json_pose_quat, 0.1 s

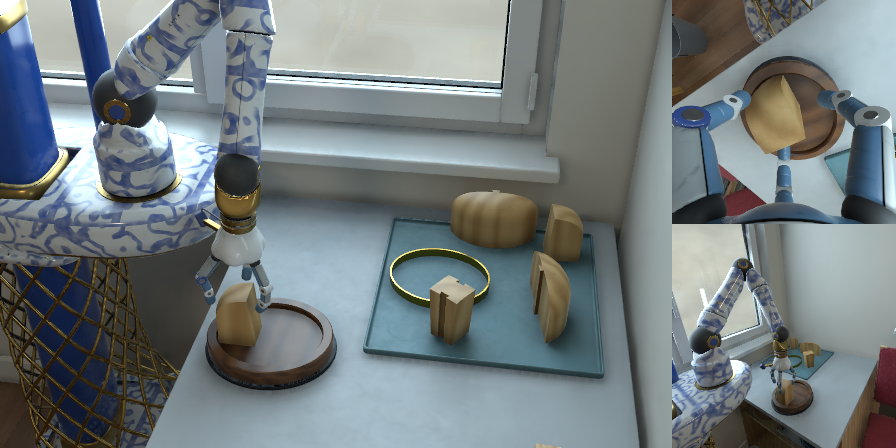R 287 -157 116, -8 2 -100, 86 51 -6, 84, tips 0 -50 146, 43 25 146, -44 25 146. Base. Camera 703 -1321 1112, -16 80 -57, 98 18 -2
{"arm": {"position": [0.287, -0.157, 0.116], "rotation": [0.041, -0.495, -0.868, 0.013], "gripper": 0.084, "thumb": [0.000, -0.050, 0.146], "index": [0.043, 0.025, 0.146], "middle": [-0.044, 0.025, 0.146]}, "base": [0.000, 0.000, 0.000]}

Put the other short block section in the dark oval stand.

{"arm": {"position": [0.311, -0.140, 0.148], "rotation": [0.051, -0.525, -0.850, 0.006]}}
